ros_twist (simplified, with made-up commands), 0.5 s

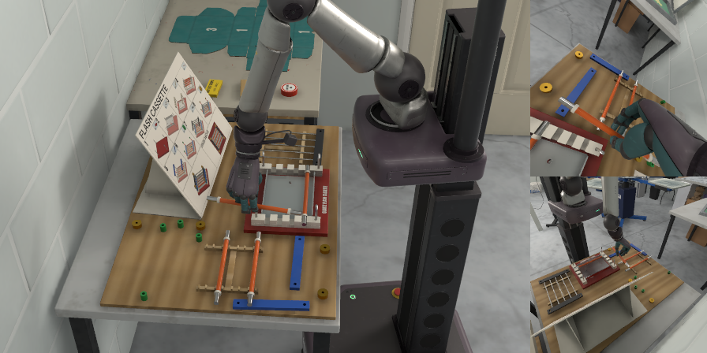R 409 33 125, -8 -24 -97, 30 92 -25, 7, tips 15 36 124, 24 57 125, 6 58 125, -10 42 56, -22 41 51. Base. Camera 482 1424 1345, -6 -77 -63, -100 9 -1

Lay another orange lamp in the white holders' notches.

twist: {linear: {x: -0.023, y: -0.056, z: 0.021}, angular: {x: -0.13, y: 0.01, z: 0.69}}
gripper: {position: 0.000}
thumb: {thumb_x: 0.000, thumb_y: 0.000, thumb_z: 0.000}
index: {index_x: 0.000, index_y: 0.000, index_z: 0.000}
middle: {middle_x: 0.000, middle_y: 0.000, middle_z: 0.000}
ring: {ring_x: 0.000, ring_y: 0.000, ring_z: 0.000}
little: {little_x: 0.000, little_y: 0.000, little_z: 0.000}
cmd_vel: {linear: {x: 0.000, y: 0.000}, angular: {z: 0.000}}
